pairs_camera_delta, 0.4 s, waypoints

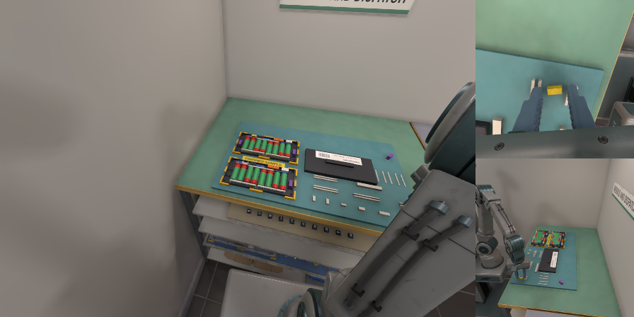R 478 137 538, 0 70 71, 0 71 -70, 28. Base. Camera 516, 0 -70 -72

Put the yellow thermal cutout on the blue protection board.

position x=+0 y=+3 z=+4
